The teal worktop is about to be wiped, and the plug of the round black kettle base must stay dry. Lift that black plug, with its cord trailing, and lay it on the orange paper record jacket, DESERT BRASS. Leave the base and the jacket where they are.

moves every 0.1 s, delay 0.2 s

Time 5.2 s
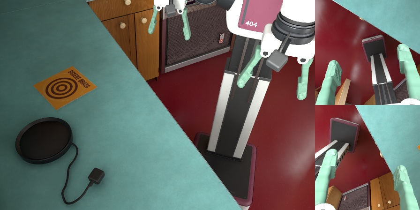C546 R513623444500600500404500528100e485561496 L562599357500600500404500528100e604562397

hold
R500503500 L500503500
R500510500e500509500 L500509500e500508501
R500518500e500518500 L500517500e500517501
R500522500e500522500 L501523500e500522500
R500523500e500522500 L500524500e500522500
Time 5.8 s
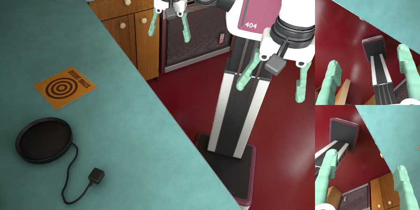C546 R513628444500600500404500528100e485565496 L562604357500600500404500528100e604566397

R500521500e500521500 L500522500e500522500
R500514500e501518501 L501515501e501519499
R501506500 Le501510499
hold
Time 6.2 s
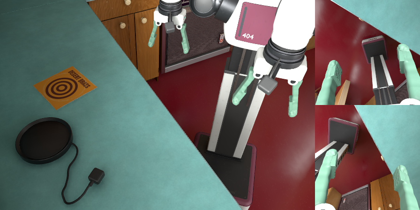C546 R513637444500600500404500528100e485574496 L562613357500600500404500529100e604575397

hold
L500501500
hold
R500500499500501499500
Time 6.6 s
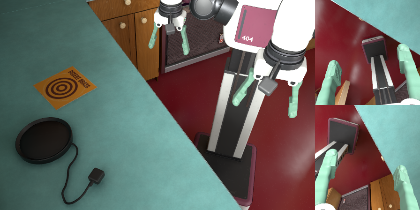C546 R514637444500600500404500528100e486575496 L562613358500600500404500528100e604576397

R505501494498504495500
R510503488495507490497
R515503481493511485500
R518501476492515480496
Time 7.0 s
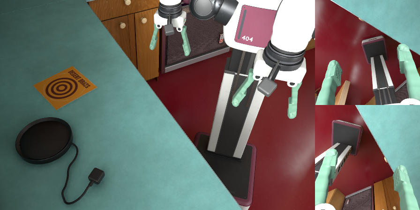C546 R516637441508600497406508534100e484577496 L562613357500600500404500528100e604576397

R519498471492519475500
R518495467492522472500
R515492465493523471500
R512488465494524471497
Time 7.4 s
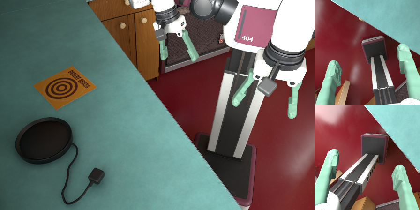C546 R524637429539590480428543554096e477590495 L562613357500600500404500528100e604576397

R506485466495524471500e490542498
R502483466496523470500e494530502
R496482467497523470500e499518505
R489482469498523470497e498526504
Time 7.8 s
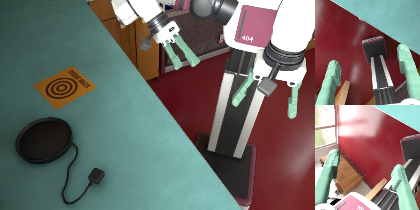C546 R527630413564561453484570569093e473605495 L562613357500600500404500528100e604575397

R484482470499522470500
R480483471500522469500
R475483472500522469500
R470485474500521469497
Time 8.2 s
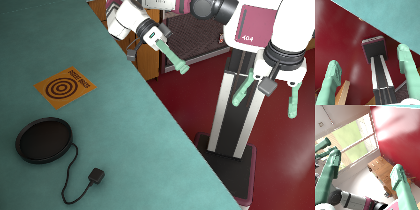C546 R519622400566530431540564566090e473619495 L562613357500600500404500528100e604575397

R466487477500520468500
R464488479500519468500
R460491481500519468500
R457494482500519467497
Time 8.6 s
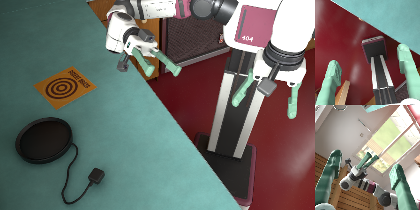C546 R506617391553505415578537551087e475632495 L562613357500600500404500528100e604575397

R454498485500518467500
R453500487499517467500
R453504488499516466500
R453508490499516466500
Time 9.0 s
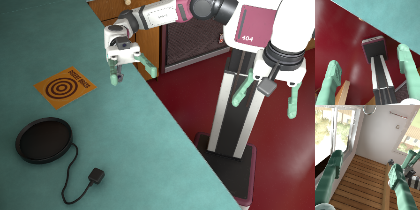C546 R486615383526485404596490527084e479644492 L562613357500600500404500528100e604575397

R453512492499516466500
R454515493499515466496
R456519493498515465500
R458522493497514465495
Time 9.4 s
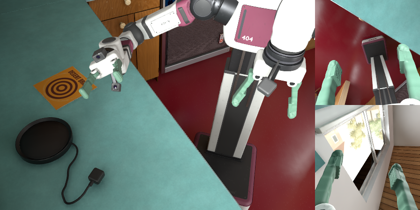C546 R465621379494480402581442507084e483653488 L562613357500600500404500528100e604575397

R461526494497514466500
R464528495498514465500
R468531495498513465500
R472533494497513465497
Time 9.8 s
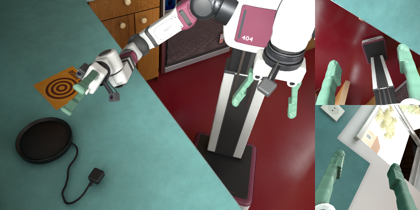C546 R448632376465489407539408496079e488660480 L562613357500600500404500528100e604575397

R477535492498514465500
R482536491498514465500
R488536490498513465500
R493536490499513466497
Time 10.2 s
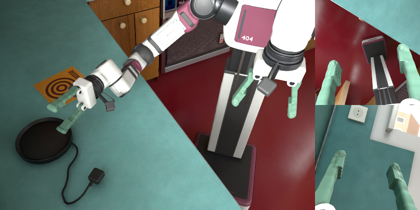C546 R436650372445514418479402498076e492664469 L562613357500600500404500528100e604575397

R498536489500514465500
R504534489501514465500
R510531488502514466500
R515529488503515466497
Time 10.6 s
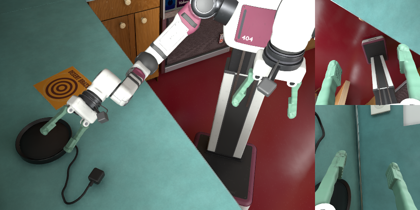C546 R436666367445544429432427507073e495663457 L562613357500600500404500528100e604575397

R521525490505516466500
R526521492506516467500
R529514494508515469500
R531509496509514471497
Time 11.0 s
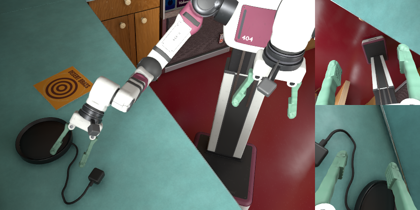C546 R445676363457571444410462521070e498657443 L562613357500600500404500528100e604575397

R529504499509513476500
R525500501509511481500
R521498502508508485500
R516497502506506489500
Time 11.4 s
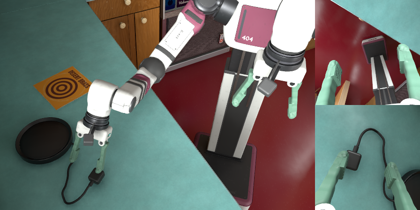C546 R458678362480590463408495538067e501649433 L562613357500600500404500528100e604575397

R508498501503503494500
hold
R499500501
hold
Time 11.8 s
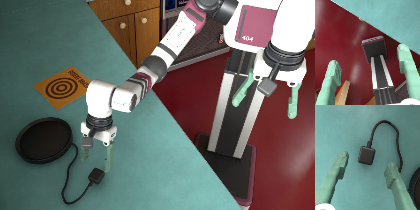C546 R461677362485593467409500542067e501645430 L562613357500600500404500528100e604575397

R500501500
R500508499
R499516498
R498522496501501500500
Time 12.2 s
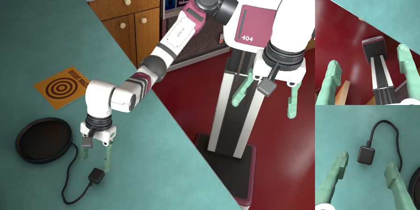C546 R461680362485593467409500542067e501646430 L562613358500600500404500528100e604575397

R497526493
R497524492500500501500
R497519494
R498513495
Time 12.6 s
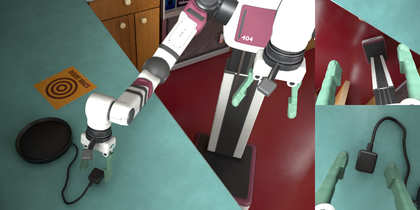C546 R460689360485594468409500543067e504645427 L562613357500600500404500528100e604575397

R499508497
R500504499
hold
hold
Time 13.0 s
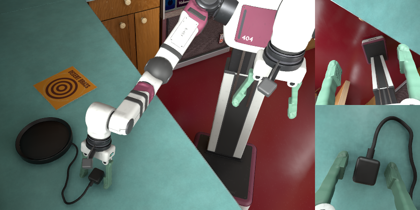C546 R459694358485594468409500542067e506643425 L562613357500600500404500528100e604575397

R500499500500501500460
R500499500500501500460
R500500500500500500460
hold
hold
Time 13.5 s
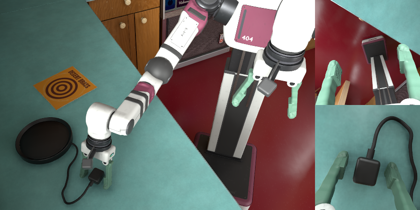C546 R459694358484593468410500543067e506643424 L562613357500600500404500528100e604575397

R500499500500500500460
R500499500500500500460
R500500500500500500460
R500500501500500500463
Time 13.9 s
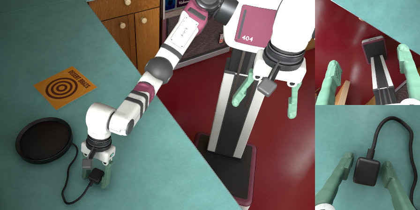C546 R459694358484593468410500543036e506643424 L562613357500600500404500528100e604575397

hold
hold
R500500500
R500499500
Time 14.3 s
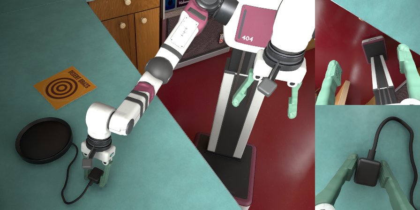C546 R459694358484593468410500543035e506643425 L562613357500600500404500528100e604575397

R500494500
R500489500
R500486500
R500485500
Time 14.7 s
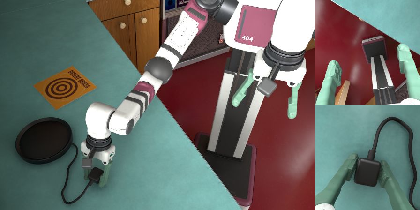C546 R459692358484593468410500543034e505643425 L562613357500600500404500528100e604575397

R501490500
hold
hold
R500500500
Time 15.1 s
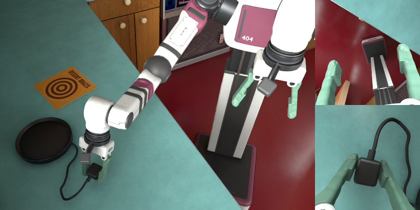C546 R459687358484593468410500543034e504642425 L562613357500600500404500528100e604575397

hold
R498499506500499500500
R495499513500498500500
R492500521500497500500
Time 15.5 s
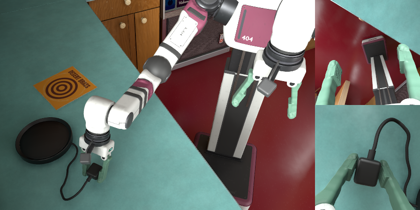C546 R459687359485594468409500542034e504643426 L562613357500600500404500528100e604575397

R490500528500496500500
R490500533500494500500
R491500537500493499500
R495500539500492499500
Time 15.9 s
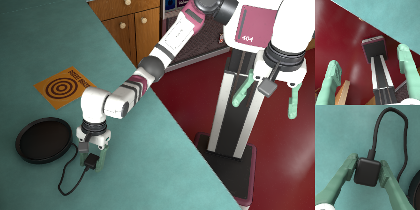C546 R455687370486593467407499536034e497651437 L562613357500600500404500528100e604575397

R500500539500490500500
R505500539500489500500
R510500538500488499500
R514500537501487499500
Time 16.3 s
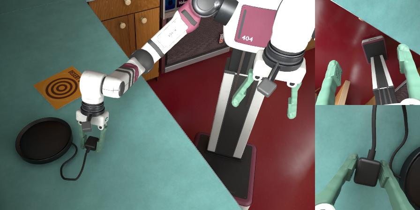C546 R454687387490593465403498523034e489656457 L562613357500600500404500528100e604575397

R517500536501486499500
R519500534501486499500
R520500532500486499500
R518499527500488499500
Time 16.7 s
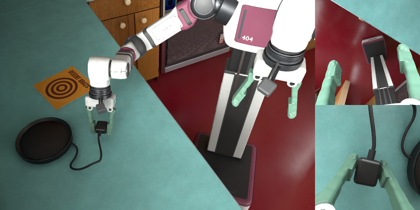C546 R462687404498593464400498500034e483654479 L562613357500600500404500528100e604575397

R515499522500491499500
R511500515500493499500
R507500510500495499500
R503500505
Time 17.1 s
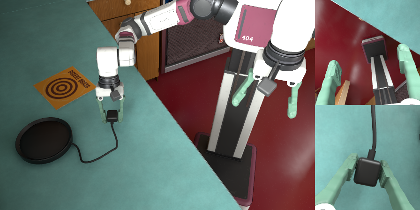C546 R468687413504593464401499486034e480646492 L562613358500600500404500528100e604575397

hold
hold
R495499504500502500500
R489499509500504500500
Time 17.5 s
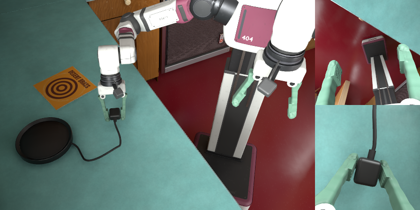C546 R469687414505593464401499485034e479644494 L562613357500600500404500528100e604575397

R482500514500507500500
R475500518500508500500
R470499521500508500500
R466499522500507500500
